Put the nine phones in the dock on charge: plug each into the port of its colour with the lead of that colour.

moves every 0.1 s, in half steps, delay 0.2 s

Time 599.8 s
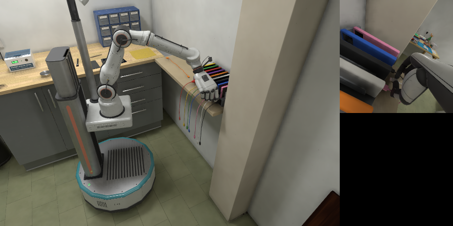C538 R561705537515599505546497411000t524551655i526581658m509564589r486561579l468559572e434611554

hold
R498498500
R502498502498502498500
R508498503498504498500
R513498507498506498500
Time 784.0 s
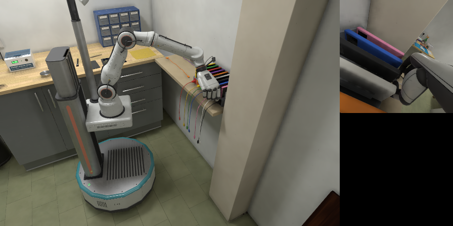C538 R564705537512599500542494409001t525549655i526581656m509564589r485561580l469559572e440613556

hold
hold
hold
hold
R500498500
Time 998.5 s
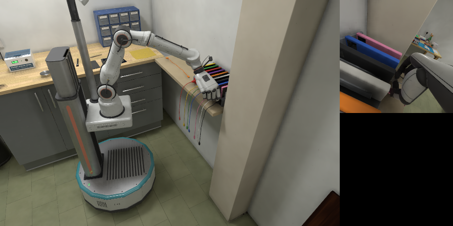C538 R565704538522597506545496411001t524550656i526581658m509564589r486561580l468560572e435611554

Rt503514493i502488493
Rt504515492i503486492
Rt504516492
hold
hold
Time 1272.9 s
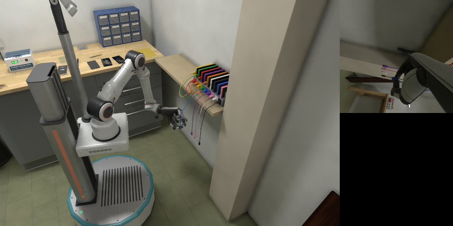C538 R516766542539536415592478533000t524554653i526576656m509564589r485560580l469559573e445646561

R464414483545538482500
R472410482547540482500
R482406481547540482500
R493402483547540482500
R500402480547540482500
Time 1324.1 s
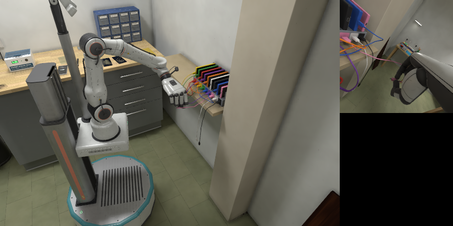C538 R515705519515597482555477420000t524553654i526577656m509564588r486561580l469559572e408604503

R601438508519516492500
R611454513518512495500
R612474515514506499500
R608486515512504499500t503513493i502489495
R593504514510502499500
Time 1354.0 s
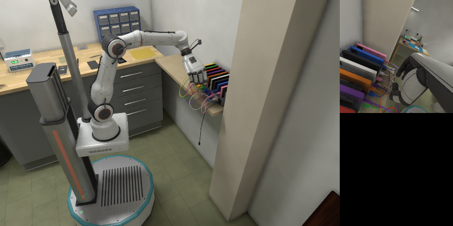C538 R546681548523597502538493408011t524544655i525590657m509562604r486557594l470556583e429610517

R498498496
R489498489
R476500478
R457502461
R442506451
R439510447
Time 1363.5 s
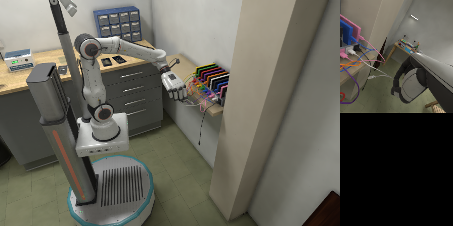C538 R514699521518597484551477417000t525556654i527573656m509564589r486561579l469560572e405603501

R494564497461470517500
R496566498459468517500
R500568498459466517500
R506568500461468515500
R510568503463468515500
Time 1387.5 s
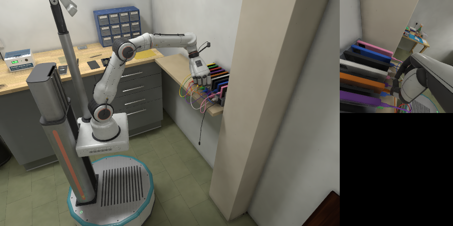C538 R554689553520597509527503404000t527554654i526578656m510564589r486561579l469559573e440616522

R506502500500486504500
R508500501500484504500
R506500502500484504500
R506502502500484504500
R506502500500486504500
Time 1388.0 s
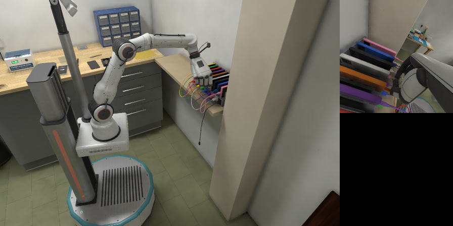C538 R555689553516598511536504407000t527554654i526578656m510564589r486561579l469559573e441616522

R506500500500488502500
hold
hold
Rt501517490i503485491
hold
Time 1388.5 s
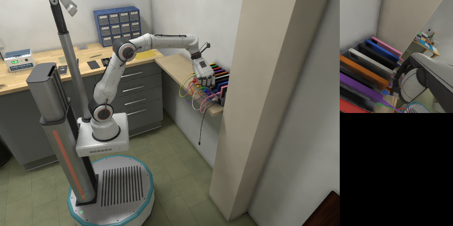C538 R556690554512599512546505411000t527554654i526578656m510564589r486561579l469559573e441616521

hold
R500498498
R502498500
R504498500
R504498500
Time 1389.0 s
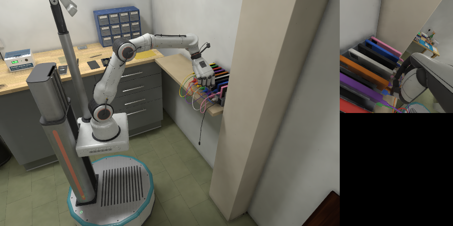C538 R556690554512599512546505411000t526554654i526578656m510564589r486561579l469559573e441616521

hold
hold
R498496498
hold
hold
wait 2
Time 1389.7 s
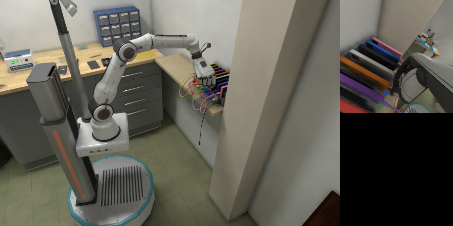C538 R557690554512599512546505411000t525554654i526578656m510564589r486561579l469559573e442617522

hold
hold
R500498498500504502500
R500498500500506502500
R500500500500508500500
R500500500500508500500
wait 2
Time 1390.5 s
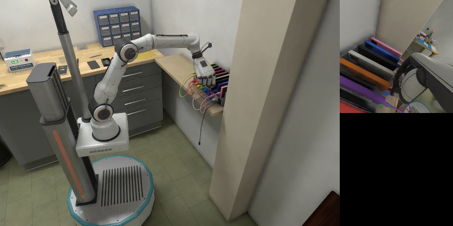C538 R557690555512599511542505410000t525554654i526578656m510564589r486561579l469559573e443618523

hold
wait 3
R502500500
R504500502
hold
hold
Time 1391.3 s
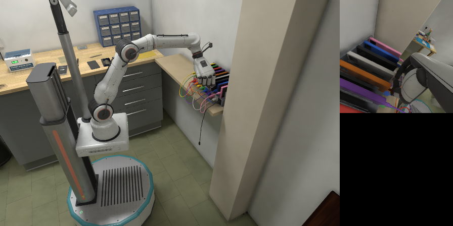C538 R558690555512599511540505409000t524554654i526578657m510564589r486561579l469559573e444618523

hold
hold
hold
hold
hold
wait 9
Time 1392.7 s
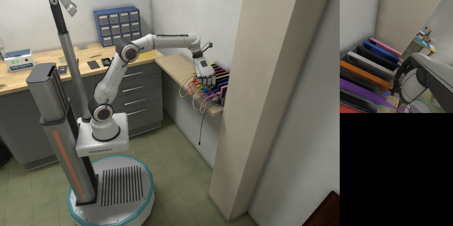C538 R558690555512599511540505409000t524554654i526578657m510564589r486561579l469559573e444619523

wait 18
Rt504516492
hold
hold
hold
hold
hold
hold
hold
hold
hold
hold
hold
hold
hold
hold
hold
hold
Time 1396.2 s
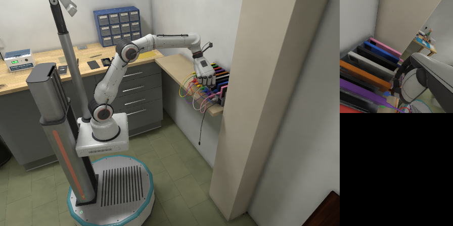C538 R558690555512599511540505409000t524554654i526578657m510564589r486561579l469559573e444619523

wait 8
R498502500
R496500498
R492500497
R490500495
hold
hold
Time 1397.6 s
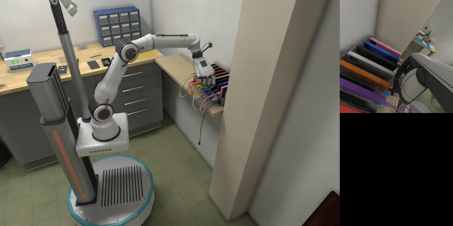C538 R557690555512599511541505409000t525554654i526578657m510564589r486561579l469559573e444618523

hold
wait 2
R500498498496500498500
R502498500492500499500
R504498504490500499500
R504498504490500499500
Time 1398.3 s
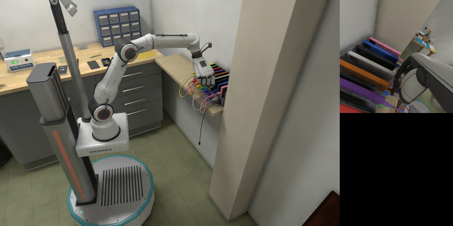C538 R557690554512599510541504409000t524554654i526578657m510564589r486561579l469559573e443618523

R502498502494500498500
hold
hold
hold
hold
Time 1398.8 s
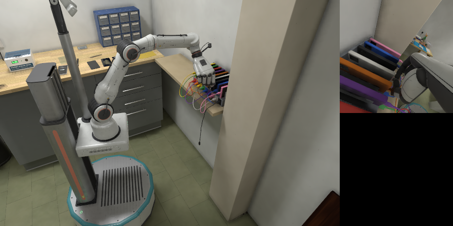C538 R558690555513599503540498409000t524554654i526578657m510564589r486561579l469559573e445620525

R500500500500502500500
R502500500500506500500
R502498502498508500500
R502500502498506500500
R502500502
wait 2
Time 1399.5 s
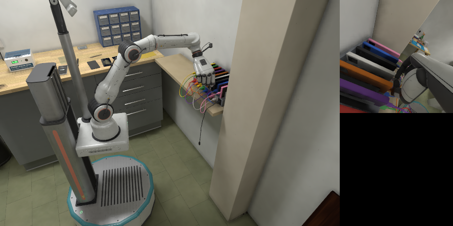C538 R558690555513599502536497407000t524555654i526578657m510564589r486561579l469559573e446621527

hold
Rt505516492i503484490
hold
hold
Ri498483490
R502500502500500500500
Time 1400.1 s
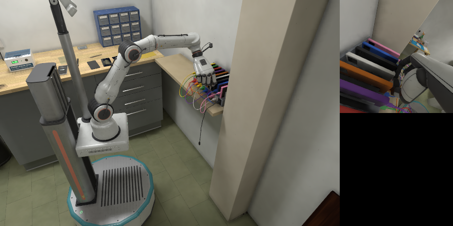C538 R558690555513599502536497407000t525555653i532577656m510564589r486561579l469559573e447621527

hold
Rt506515493
hold
hold
hold
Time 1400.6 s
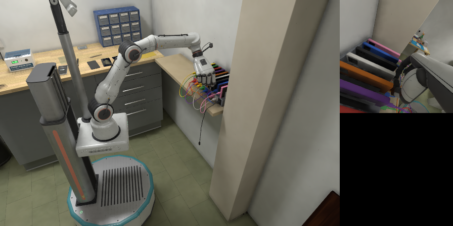C538 R558689555514599502536497407000t524555654i528578657m510564589r486561579l469559573e447622527

hold
hold
R502500500500498500500
R504500500500496500500
hold
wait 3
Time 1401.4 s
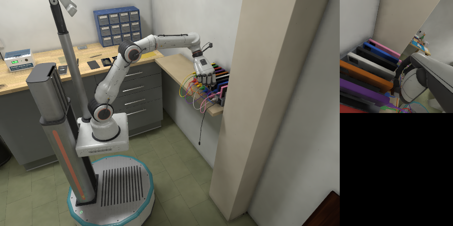C538 R558689555514599502537497407000t524555654i528578657m510564589r486561579l469559573e446621527

hold
Rt503508496i500491495
R500500500t499500500i500499500
Rt500499500i500501500
R498498498t501498500i501502500
Rt501498500i500502500
R496496496t501497500i500502500
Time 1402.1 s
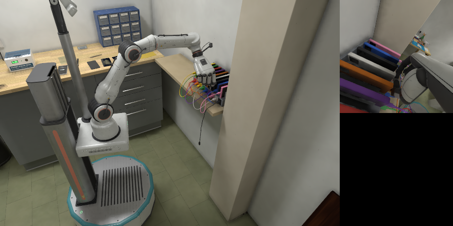C538 R559689555514599502537497407000t523553654i528580657m510564589r486561579l469559573e446621527

R494494497t500496500i500503500
R492490495m500500501r500500501l500500501
R485492491502498496500t500499501i499502500m500498507r500500504l501497504
R481496490502496494500i498501500m500499508r500498505l501496505
R477498490502496494500m499499508r500497509l500499506
R481500490502498494500i498500500m499500509r500498507l501499504
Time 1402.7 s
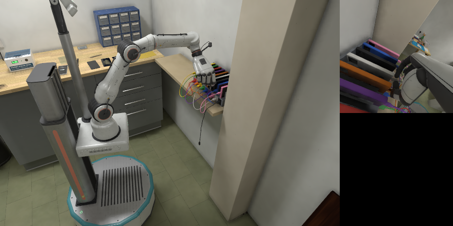C538 R557688555515599503538497407003t524549654i528583657m510563590r486560581l469558574e444619526

R487500493m499500508r500500505
Rm500499505r500500503l501500502
Rm500500503r500500503l500500502
Rl500500502
Rr500499502l500500503
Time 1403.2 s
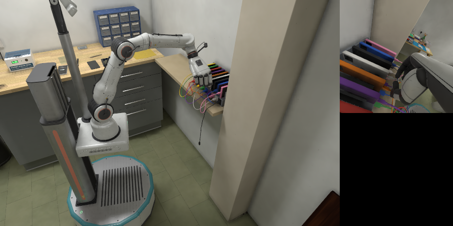C538 R554689553518598504539496408002t524550655i526584657m509562604r486558590l470556580e439615522

Rr500499502
Rl501500502
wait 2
R500500496
R500502494
R497504492
R498502494
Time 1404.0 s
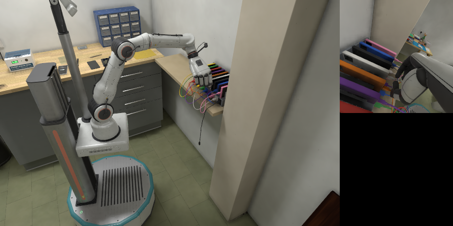C538 R554689553518598504539496408002t524550655i525584657m509562605r486557594l470556584e439616523

R498500496
hold
Rt500505500i500494500
hold
Rt500505500
Rt500504500i501494499
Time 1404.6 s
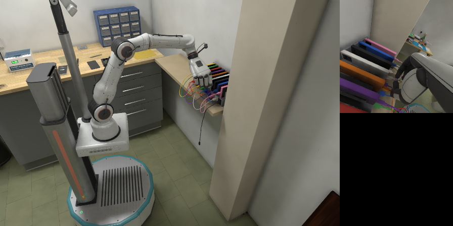C538 R554690552518598504539496408000t524552655i525582657m509562605r486557594l470556584e439615522

Ri501494499
Rt500504500i501494499
Rt500505500i501494499
Rt500501499i500498499
Rt501504497i501494497m500500499r500500498l500500499
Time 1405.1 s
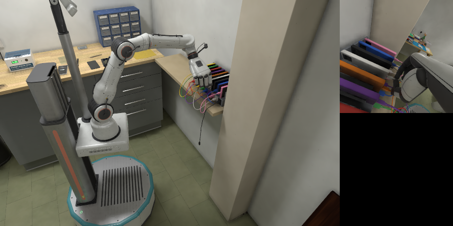C538 R554690552518598504539496408000t524556656i526577658m509562605r486557594l470556584e439615522

Rt501506496i501493496m500500495r500500496l501500496
Rr500500496
R498498500m500500495r500500496l501501496
R498498502m500500496r500500496l501501496
R498498504m500500496r500500496
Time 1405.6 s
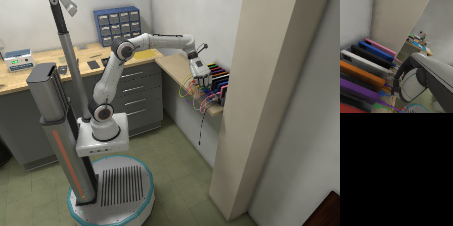C538 R554690552518598504539496408000t525556655i526576658m509562600r486557590l470556581e439615522

Ri501493497m500500496r500501496l500501497
R500500502t501507497i502492496m500500496r500501496l500501497
Rt501508496m500500496r499501496l500501497
Rt501509496i502491495m500500496r499501496l500501497
Rt501510495i501490494m500501497
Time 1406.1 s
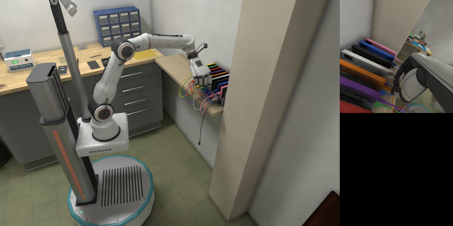C538 R553690553518598504539496408000t525556655i527575658m509562594r487557584l470558576e439616523

Rt501511495i501489494m500501497r500502498l500501498
Rm500502498
Rr500502499l500501499
Rr499502499
R500498498t501509496i502491495m500500501r499501500l500500501
R498498496t500504497i501497497m500500503r500498503l501499502
Rt500498499i500504499m500499508r500497509l501498506
R498498498t500495500i499506500m500498509r500498512l501497506
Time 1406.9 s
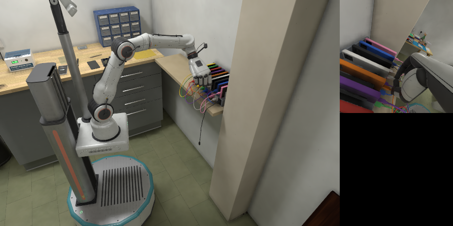C538 R553690553518598504539496408000t525556655i526575657m509564589r486560580l469560572e439616523

Ri499506500m500499507r500499509
R496494496t500496501i499504500r500500506l500499502
R496494496t500499500i500501500m500500503l500500502
R498492496m500500503l500500502
Ri500499500m499500503l501500502
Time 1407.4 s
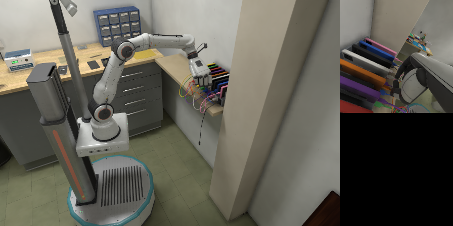C538 R553690553518598504539496408000t525552655i526582657m509562599r486557593l469556579e439615522

Rm499500503l501500502
Rm500500503l501500502
Rt500505500i501495500m500500503l501499503
hold
Ri501495500
Rt500504500i500495500
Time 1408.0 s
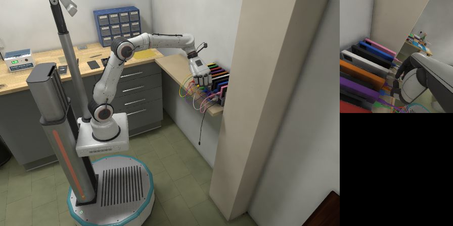C538 R553689553518598504539496408000t525552655i526581657m509562604r486557594l470556583e439615522

Ri500495500
Rt500504500i501494499
R498498498t500501499i500498499
Rt500505497i501495497m500500499r500500498l500500499
Rt500508495i501491495m500500495r500500496l500500496
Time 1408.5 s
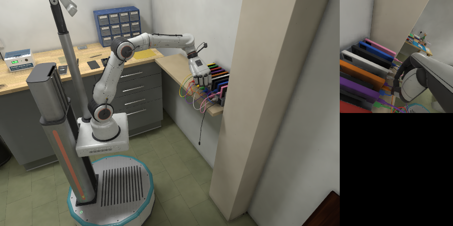C538 R553689553518598504539496408000t525556656i526576658m509562605r486557594l470555585e439615522

R500500500t501511495i502489494r500500496l501500496
R500502500m500500495r500500496l501501496
R502504500t501507497i502493496m500500496r500500496l501501496
R502504500t501507496m500500496r500500496
Rt501508496i501492495m500500496r500501496l500501497
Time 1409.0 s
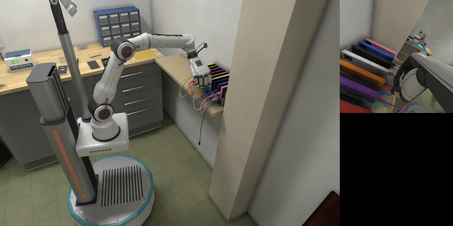C538 R553689553518598504539496408000t525558655i527574657m509562600r486557590l470556580e439615522

Rt500506497i500494497m500500496r500501496l500501497
Rt500505498i500495498m500501496
Rt501504498m500501498r499502498l500501499
Ri501496498m500500501r499502500l500500501
Rm500499503r500501502l500500502
